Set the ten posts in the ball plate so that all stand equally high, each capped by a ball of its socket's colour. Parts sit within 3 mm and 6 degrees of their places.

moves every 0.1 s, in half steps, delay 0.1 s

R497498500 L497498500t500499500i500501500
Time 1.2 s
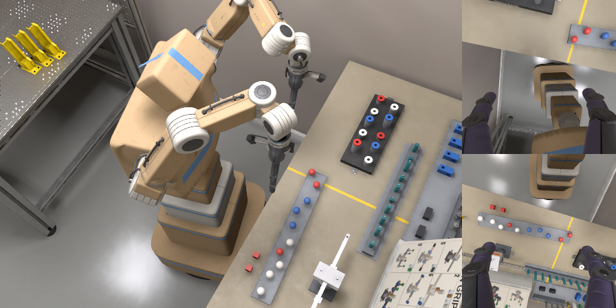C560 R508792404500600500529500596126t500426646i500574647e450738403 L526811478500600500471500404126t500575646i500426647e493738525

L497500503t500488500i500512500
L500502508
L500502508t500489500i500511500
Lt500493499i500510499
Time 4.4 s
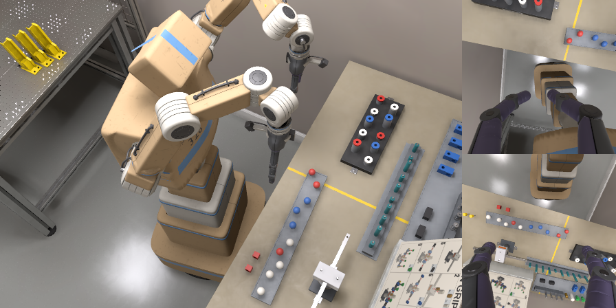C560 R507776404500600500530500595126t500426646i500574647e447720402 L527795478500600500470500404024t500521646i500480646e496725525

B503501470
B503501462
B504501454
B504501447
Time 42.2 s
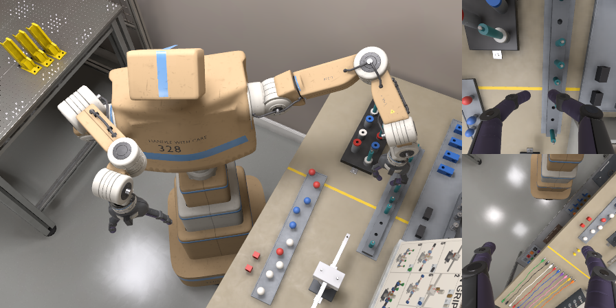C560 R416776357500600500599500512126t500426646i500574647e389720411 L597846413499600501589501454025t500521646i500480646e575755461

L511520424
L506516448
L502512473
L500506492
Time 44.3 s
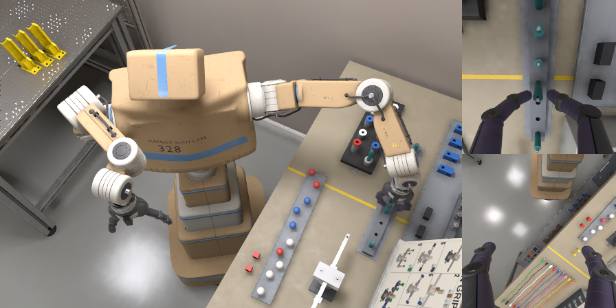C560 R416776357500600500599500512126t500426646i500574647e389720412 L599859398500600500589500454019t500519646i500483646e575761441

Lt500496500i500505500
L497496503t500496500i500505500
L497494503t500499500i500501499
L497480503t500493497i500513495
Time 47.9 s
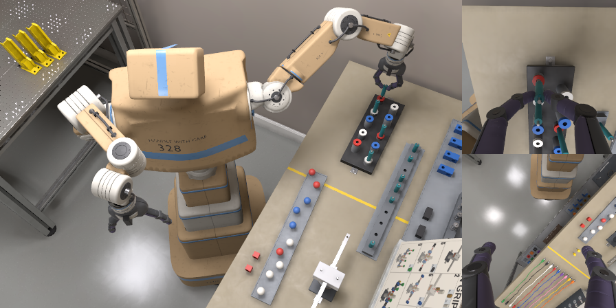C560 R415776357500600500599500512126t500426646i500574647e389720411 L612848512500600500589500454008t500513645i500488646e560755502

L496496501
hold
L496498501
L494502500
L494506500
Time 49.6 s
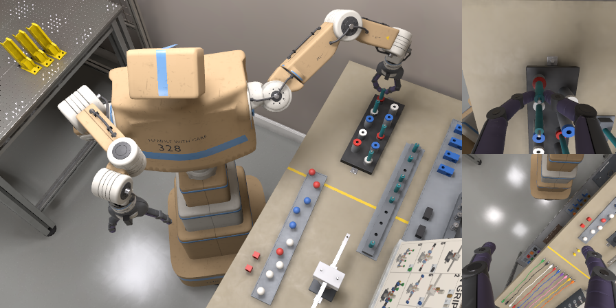C560 R415776357500600500599500512126t500426646i500574647e389720411 L611854512500600500589500454008t500513645i500488646e560758503

Lt500490496i500515494
L497498503t500499500i500501500
Lt500502500i500498500
L499496501t500504500i500496500
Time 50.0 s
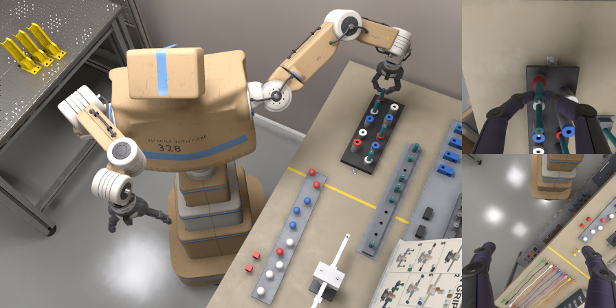C560 R415776357500600500599500512126t500426646i500574647e389720411 L611854512500600500589500454010t500514645i500488646e560758503

L499486501t500506500i500494500
L497472500t500506500i500493500
L499458493t500503500i500495500
L506444478i500498500
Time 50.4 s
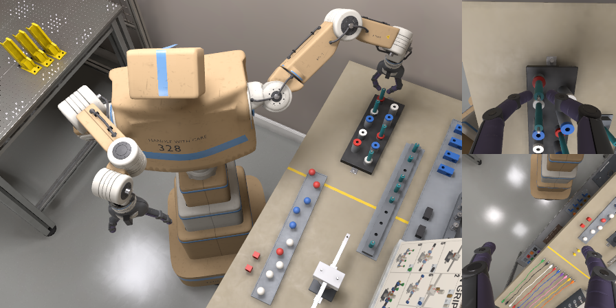C560 R416776357500600500599500512126t500426646i500574647e389720411 L611851511500600500589500454021t500520646i500482646e560756503

L517450454
L526474426
L534498408
L537514399
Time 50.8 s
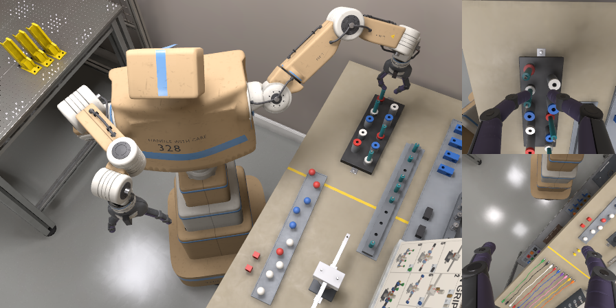C560 R415776357500600500599500512126t500426646i500574647e389720411 L615842502500600500589500454024t500521645i500480646e561751497

L539518398
L539516401
L537516402
L534518402
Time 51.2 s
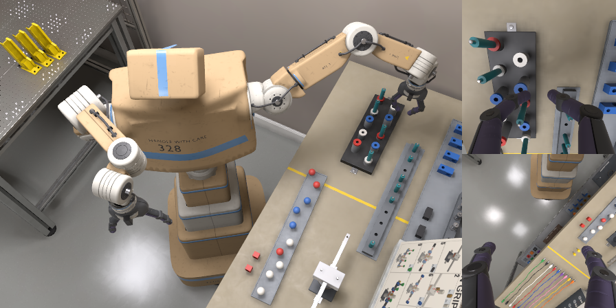C560 R416776357500600500599500512126t500426646i500574647e389720411 L624846480500600501589501454024t500521645i500480646e570756484

L533520406
L528522424
L520522445
L511516471
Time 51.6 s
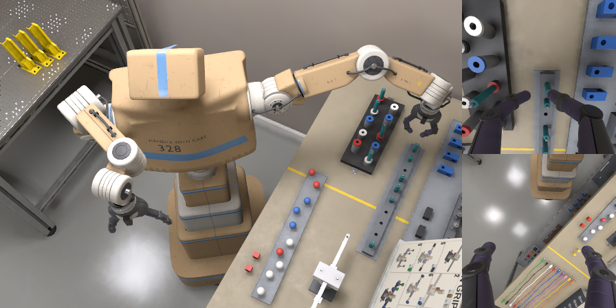C560 R416776357500600500599500512126t500426646i500574647e389720411 L632851460499600501589501454024t500521645i500480646e577763468

L502508487
L497504497
hold
hold
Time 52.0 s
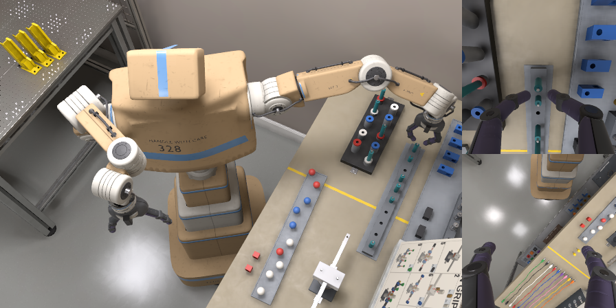C560 R415776357500600500599500512126t500426646i500574647e388720411 L633854456500600500589500454024t500521645i500480646e578767464

hold
hold
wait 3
L494496503
hold
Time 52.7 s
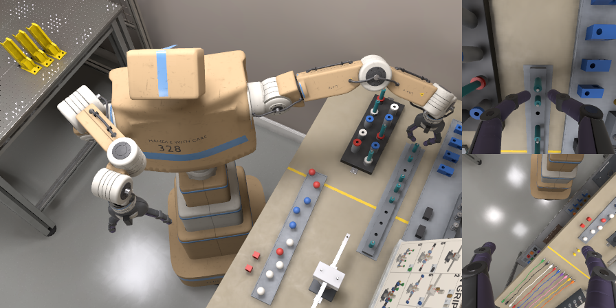C560 R415776357500600500599500512126t500426646i500574647e389720411 L633854456500600500589500454024t500521645i500480646e578767464

hold
L496514504
L494530505
L494534505
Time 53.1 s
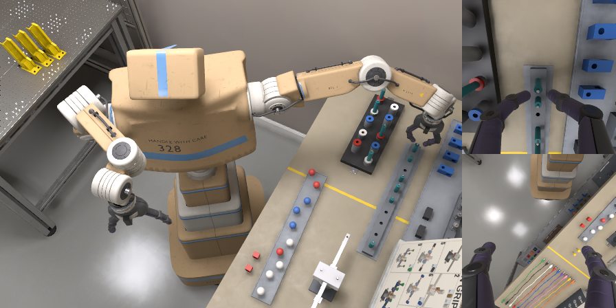C560 R415776357500600500599500512126t500426646i500574647e389720411 L633857456500600500589500454024t500521645i500480646e578768464

L496528501t500496500i500505500
L496518501
L494506503t500496501
L494500503t500496501i500505500
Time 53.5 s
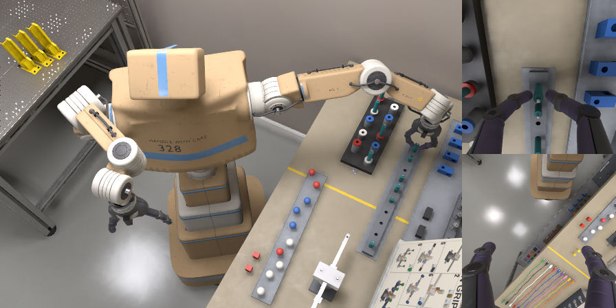C560 R416776357500600500599500512126t500426646i500574647e389720411 L633862456500600500589500454017t500518645i500483646e579772464

Lt500496500i500505500
Lt500495500i500505500
L496494504t500496498i500505498
L496480504t500488495i500517492
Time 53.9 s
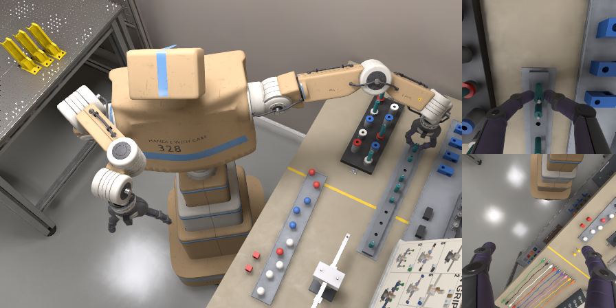C560 R415776357500600500599500512126t500426646i500574647e389720411 L633863456500600500589500454012t500514647i500486647e579772465

L494462503t500481491i500527485
L486432505t500479490i500530483
L473408509
L446410518t500480490
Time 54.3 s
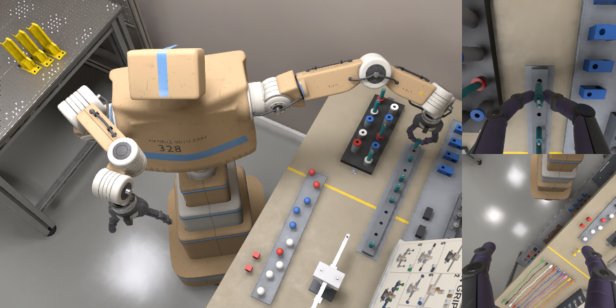C560 R416776357500600500599500512126t500426646i500574647e389720411 L632853457500600500589500454008t500513646i500487646e578766466

L421422530
L401444541
L393460543
L390468543
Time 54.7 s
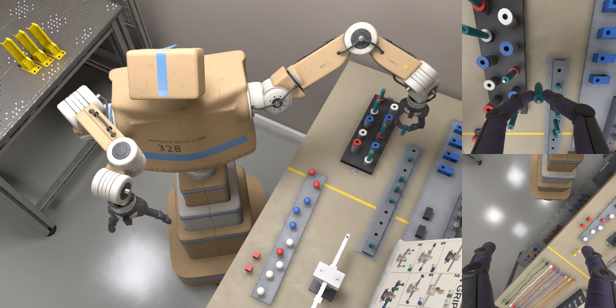C560 R415776357500600500599500512126t500426646i500574647e389720411 L616839463501600500589499454008t500512646i500487646e569751482

L391474542
L403494537
L417520531
L443546521e486526538
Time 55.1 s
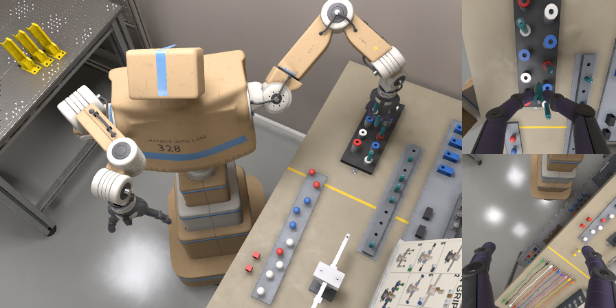C560 R415776357500600500599500512126t500426646i500574647e389720411 L595836471501600500589499454008t500512646i500487646e555745500

L468558513
L484548507
L493528504
L494512503
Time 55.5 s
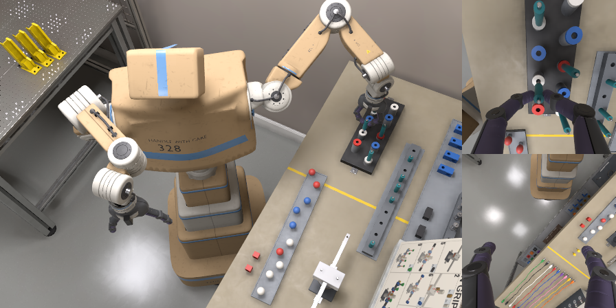C560 R416776357500600500599500512126t500426646i500574647e389720411 L589848473500600500589500454008t500512646i500487646e554751506

L496502501
hold
L499498501
hold
hold
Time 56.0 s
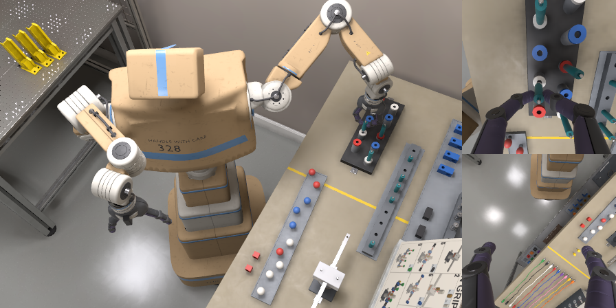C560 R415776357500600500599500512126t500426646i500574647e389720411 L588849473500600500589500454008t500512646i500487646e554751506

hold
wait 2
L500498500
hold
hold
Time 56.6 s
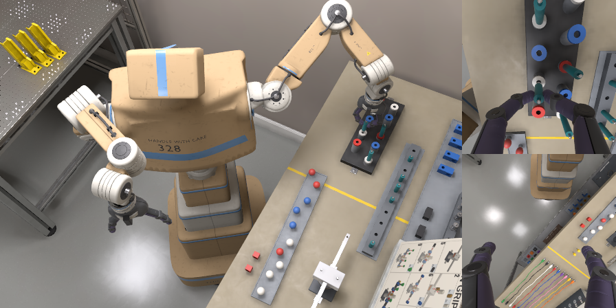C560 R415776357500600500599500512126t500426646i500574647e389720411 L589849473500600500589500454008t500512646i500487646e554751506

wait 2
L497500503
L498504504
L500506503
L499506501
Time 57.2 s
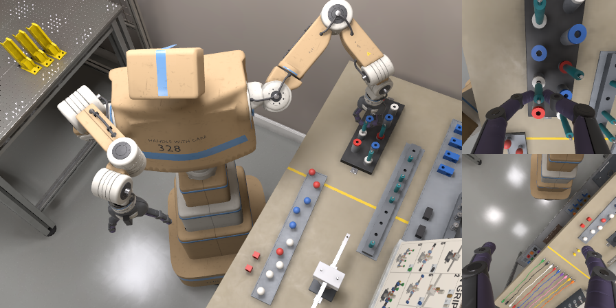C560 R415776357500600500599500512126t500426646i500574647e389720411 L589850473500600500589500454008t500512646i500487646e555752506

L496506501
L496506501
L499506501
L499506501
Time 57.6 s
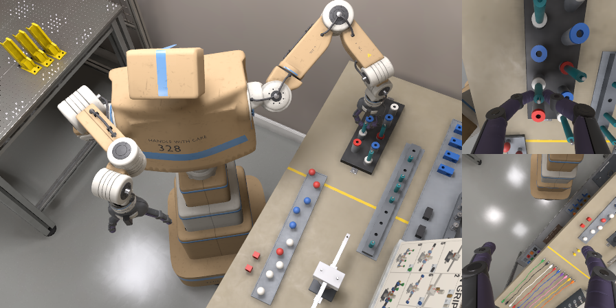C560 R415776357500600500599500512126t500426646i500574647e389720411 L589852473500600500589500454008t500512646i500487646e555753505

L499506501
L499504501
L497502503
hold
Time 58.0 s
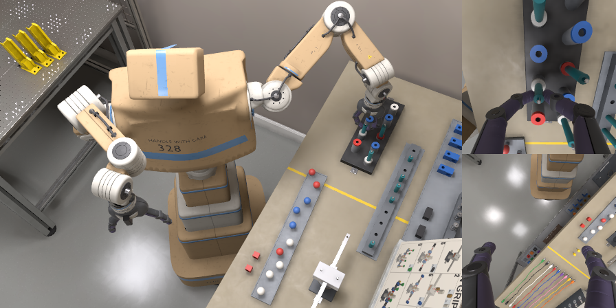C560 R415776357500600500599500512126t500426646i500574647e389720411 L589854473500600500589500454008t500512646i500487646e556754505

hold
L499496501
Lt500485493i500523489
L499498501t500495498i500508497
Lt500501500i500499500
Lt500503500i500497500
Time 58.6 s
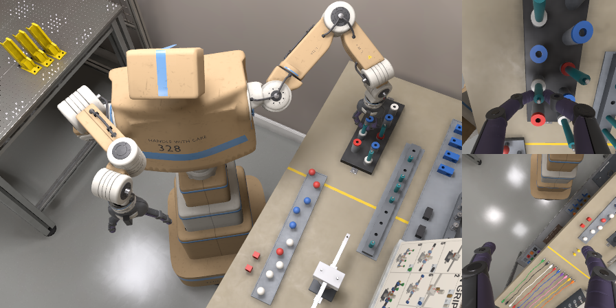C560 R415776357500600500599500512126t500426646i500574647e389720411 L589854473500600500589500454010t500513646i500487646e556754505

L497492503t500505500i500495500
L497482503t500507500i500494500
L497468500
L499448493t500503500i500497500
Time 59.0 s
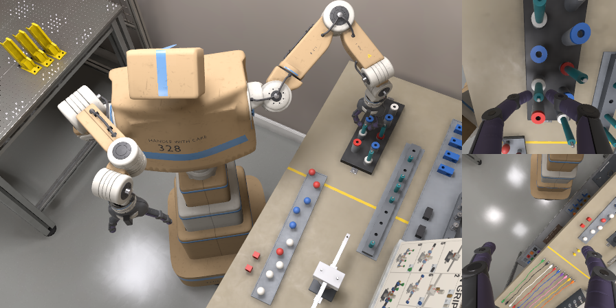C560 R416776357500600500599500512126t500426646i500574647e389720411 L589852473500600500589500454021t500519646i500481646e555753505

L503434483
L512442464
L520462443
L529490423
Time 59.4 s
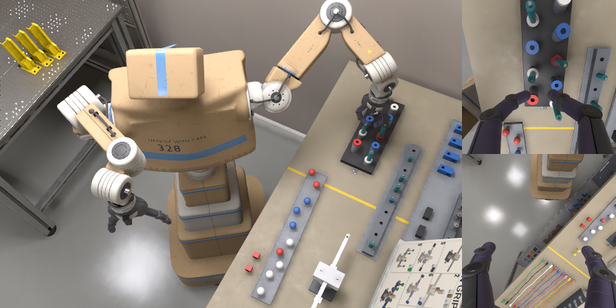C560 R415776357500600500599500512126t500426646i500574647e389720411 L592839465500600500589500454025t500521646i500479646e556747500

L533512412
L534520408e562536431
L533520409
L533520409
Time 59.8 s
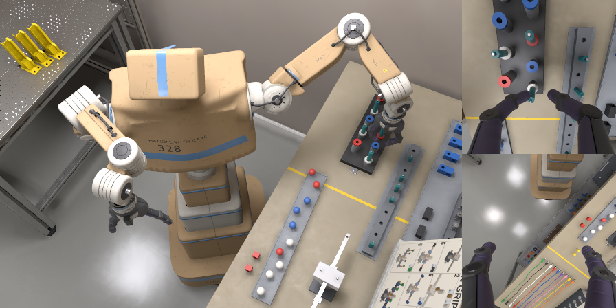C560 R416776357500600500599500512126t500426646i500574647e389720411 L599843448499600501589501454025t500521646i500479646e566751489

L531522410e541532415
L531524410e531526410
L531524413e524528409
L525524427
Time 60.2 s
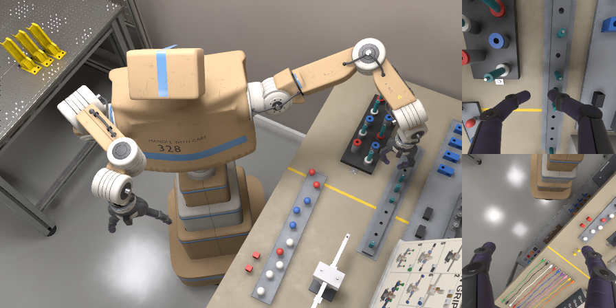C560 R415776357500600500599500512126t500426646i500574647e389720411 L606848428499600501589501454025t500521646i500479646e575758471

L519522447
L512516466
L506510483
L500506494
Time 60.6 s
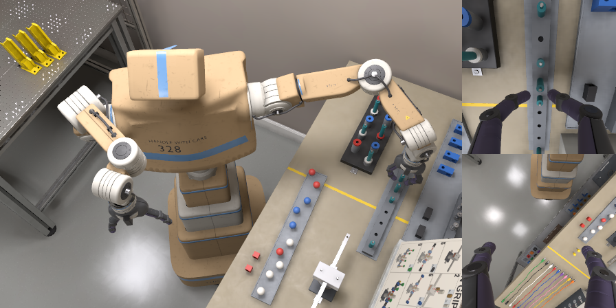C560 R416776357500600500599500512126t500426646i500574647e389720412 L610853418500600501589501454025t500521646i500479646e578763457

hold
hold
hold
L496514504
